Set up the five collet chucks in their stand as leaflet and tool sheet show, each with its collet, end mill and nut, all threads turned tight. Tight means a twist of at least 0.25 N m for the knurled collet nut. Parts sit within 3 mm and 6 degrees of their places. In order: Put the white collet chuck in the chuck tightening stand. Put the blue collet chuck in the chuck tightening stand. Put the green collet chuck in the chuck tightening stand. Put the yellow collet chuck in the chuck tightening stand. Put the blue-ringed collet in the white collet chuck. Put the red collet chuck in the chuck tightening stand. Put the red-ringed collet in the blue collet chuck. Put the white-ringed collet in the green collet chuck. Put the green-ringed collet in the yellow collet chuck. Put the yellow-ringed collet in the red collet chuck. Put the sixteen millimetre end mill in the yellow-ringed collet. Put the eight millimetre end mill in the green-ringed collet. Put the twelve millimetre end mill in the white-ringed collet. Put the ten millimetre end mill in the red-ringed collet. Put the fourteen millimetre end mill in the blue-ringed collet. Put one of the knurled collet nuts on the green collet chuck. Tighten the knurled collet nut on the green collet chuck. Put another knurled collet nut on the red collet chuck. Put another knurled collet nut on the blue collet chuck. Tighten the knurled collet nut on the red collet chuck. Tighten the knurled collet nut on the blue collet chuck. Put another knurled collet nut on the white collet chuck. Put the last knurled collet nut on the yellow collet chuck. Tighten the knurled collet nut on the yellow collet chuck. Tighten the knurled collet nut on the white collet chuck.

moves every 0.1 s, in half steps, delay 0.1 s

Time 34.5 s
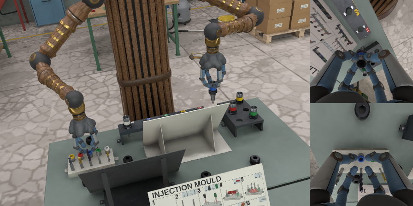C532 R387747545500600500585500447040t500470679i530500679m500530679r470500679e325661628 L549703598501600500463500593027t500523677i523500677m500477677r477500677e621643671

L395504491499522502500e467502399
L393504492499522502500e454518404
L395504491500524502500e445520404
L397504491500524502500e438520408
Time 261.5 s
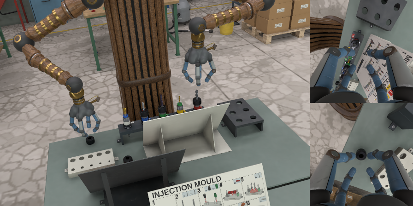C532 R379749582500600500496500400057t500462679i539500679m500538678r462500679e305638644 L534693596500600500598500481058t500539679i539500679m500461679r462500679e625614646

R502508501
hold
hold
hold
hold
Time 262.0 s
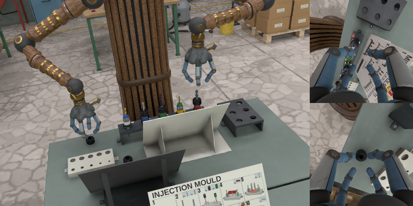C532 R379750582500600500496500400057t500462679i539500679m500538678r462500679e306639644 L534693596500600500598500481058t500539679i539500679m500461679r462500679e625614646

hold
R501498504
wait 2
R502500501500498500500 L496500499500498500500
R503512503500486500500 L467502481500488500500
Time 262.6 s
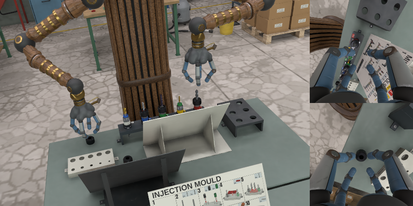C532 R379750582500600500496500400057t500462679i539500679m500538678r462500679e306639645 L534693596500600500598500481058t500539679i539500679m500461679r462500679e625614646

R501528506500476500500 L435506461500478500500
R499544502500482500500 L415510447500470500500
R498554500500492500500t500503500i497500500m500498500r503500500 L408510444498468500500
R499550502t500505500i495500500m500496500r505500500 L407508447498468500500
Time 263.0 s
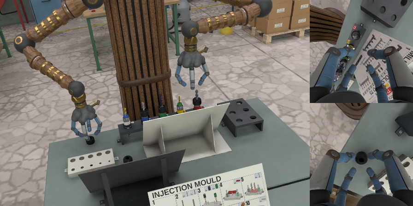C532 R379756583500600500508500400057t500462679i539500679m500538678r462500679e307640642 L522695589500600501600500496058t500539679i539500679m500461679r462500679e616620632

R500538506t500505500i495500500 L409508448498468500500e422530416
R501520506t500505500i494500500m500496500r505500500 L411508448498468500500e421524423
R500504502498498500500m500496500r504500500 L411510448499470502500e417524430
Rt500501500i499500500m500499500r501500500 L410510446499470502500e414524435
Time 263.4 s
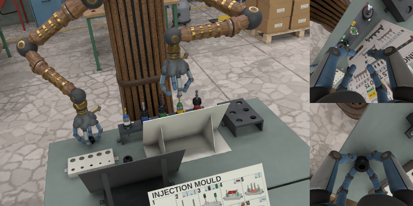C532 R379765583500600501509501400048t500467679i533500679m500535679r466500679e309644641 L502697576501600501598499521058t500539679i539500679m500461679r462500679e599626613

R502498501500500500500t500504498i493500497m500494498r506500497 L410510446498468500500e413520439
Rt500509496i486500493m500487494r513500494 L410508446498468500500e412516445
Rt500511495i483500492m500484493r516500493 L410508446496468501500e409514450
R501490504t500510495m500484493r516500493 L410510446496468501500e408510455
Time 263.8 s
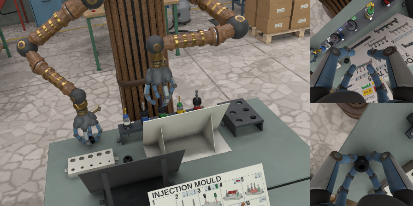C532 R379765583500600500510500401043t500470678i531500679m500532678r469500678e309644641 L481699564501600502590499543058t500539679i539500679m500461679r462500679e579631599

R501480504t500510495i483500492m501484493r516500492 L410508446497470503500
R492452502 L412506444497470503500
R486424501t500511495m501484492r517500492e475450500 L412508445496468501500
R482406500i482500492m500483492e471436501 L410510446496468501500
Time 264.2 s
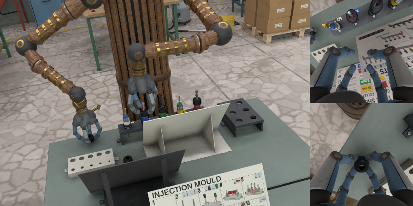C532 R378761583500600500510500401042t500470678i531500678m500532678r469500678e307641642 L461702551500600502577499564058t500539679i539500679m500461679r462500679e558633590

R480402501i482500491r517500492e472434505 L412514445497468503500
R478398501t500511494e473432507 L419528448497470503500
R480398503e475430508 L429546454496474501500
R480398503e478428510 L454572470496484501500
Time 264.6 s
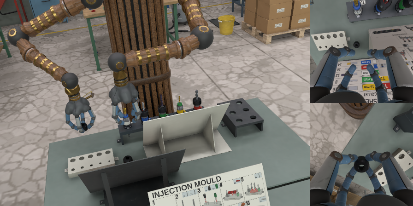C532 R373740583500600500510500400041t500470678i530500678m500532678r469500678e301626644 L442706539500600502560498580058t500539679i539500679m500461679r462500679e535633585

R480398501t500512494i480500490m501481491r519501491e480428511 L482594486
R480398501t500514493i478500489m501479489r521501489e483426513 L500606498497498503500
R480396501m501478489r522501489e485422514 L506604500
R480400501 L505602503
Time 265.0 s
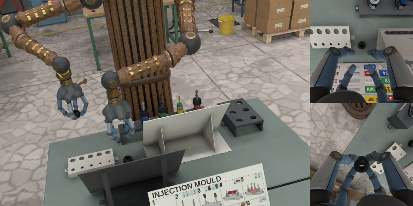C532 R368717583500600500510500400041t500471678i530500678m500532678r469500678e296610648 L434725535501600502553498585058t500539679i539500679m500461679r462500679e523640587

R482406500t500515493i477500488m500478489 L504596501e472534519
R484424500e496420501 L504576499e475524514
R488444501e500412490 L504550499
R494466501e502444491 L504528501
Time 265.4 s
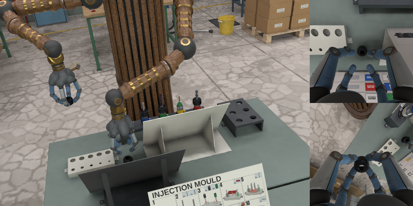C532 R364698582500600500510500400041t500471678i530500678m500531678r470500678e294593652 L434746535500600502553498585058t500539679i539500679m500461679r462500679e518647591

R498480500e501480498 L505514503
R500490502t500514493i478500489m500479489r521500489e500492498 L502504501
hold
hold
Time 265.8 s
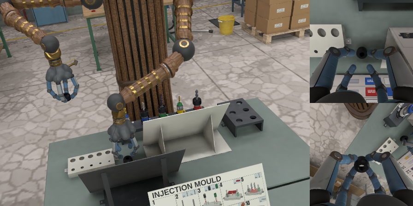C532 R363693582500600500510500400041t500471678i530500678m500531678r470500678e294585651 L435750535500600501553499585058t500539679i539500679m500461679r462500679e517648592

hold
hold
hold
L505496503
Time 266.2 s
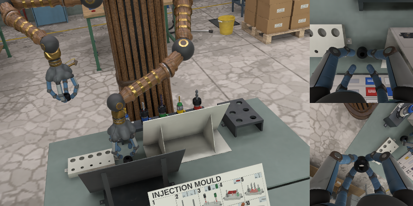C532 R363693582500600500510500400041t500471678i530500678m500531677r470500678e294585651 L435750535500600501553500585058t500539679i539500679m500461679r462500679e516648593

R503496503 L505496503
hold
hold
hold
L505518503i499500500
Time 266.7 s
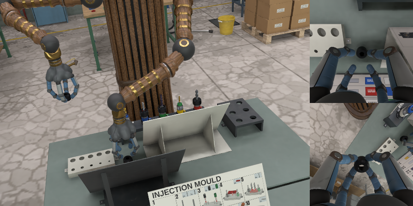C532 R363693582500600500510500400041t500471678i530500678m500531677r470500678e294585651 L435750535500600501553500585058t500539679i539500679m500461679r462500679e517648593

L507538502
L505550503
L503550503498500500500t500498500i497500500m500502500r502500500
L503544503t500496500i495500500m500504500r505500500
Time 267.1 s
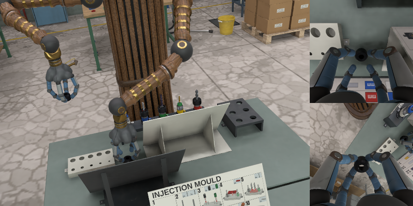C532 R363693582500600500510500400041t500471678i530500678m500531677r470500678e294585651 L436757535500600501553499585058t500539679i538500679m500461679r462500679e514651594

L502534501t500496500i495500500
L503518503t500496500i495500500m500504500r505500500
L501504504t500496500i496500500m500504500r504500500
Lt500496500i499500500m500504500
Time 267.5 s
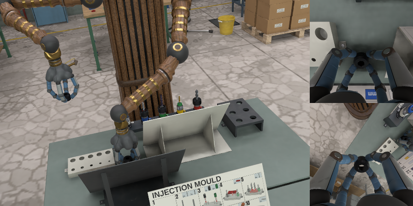C532 R363693582500600500510500400041t500471678i530500678m500531677r470500678e294585651 L436766535500600501553500585050t500534679i534500679m500465679r466500679e510654597

Lt500497498i493500496m500506497r506500497
Lt500489494i480500490m500517491r518500491
Lt500482490i471500484m500526486r527500485
L501490504t500482491r527500485
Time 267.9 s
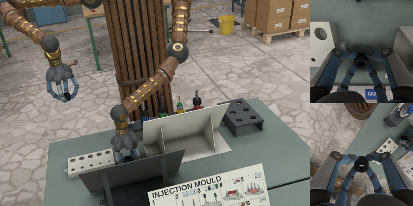C532 R363693582500600500510500400041t500471678i530500678m500531677r470500678e294585651 L436766535500600500553500585042t500531678i531500678m500470677r470500678e510654597

L501478504t500480490i469500483m501528485r530500483
L502450501t500480489i468500482m501529484r531500482e518482483
L502420501e531472476
L505398503m500528484r530500483e535466473
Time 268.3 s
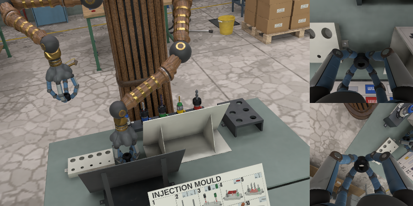C532 R363693582500600500510500400041t500471678i530500678m500531677r470500678e294585651 L436758535500600500553500585041t500530677i530500678m500470677r470500677e513652595

L503390503e531460474
L501388504e522458474
L501386504e517458475
L500386502e513456476
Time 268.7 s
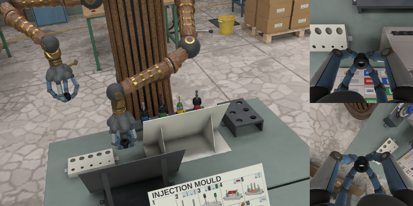C532 R363693582500600500510500400041t500471678i530500678m500531677r470500678e294585651 L436735535499600499553501585041t500530677i530500678m500470677r470500677e523644590

L500388502e509454477
L503388505e509452479
L511390512502498500500e516456482
R503498503 L537414532502494500500e544474493
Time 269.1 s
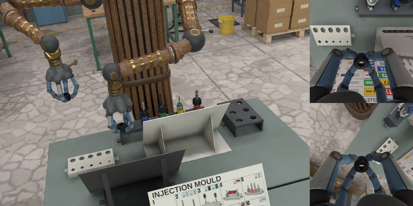C532 R363693582500600500510500400041t500471678i530500678m500531677r470500678e294585651 L436711535499600499553501585041t500530677i530500678m500470677r470500677e528635585

L561442555502488500500e569496505
L577470570502484500500e583514519
Rm501479490r521501490 L583490576502484500500e585526528
L585498578502484500500e583530535
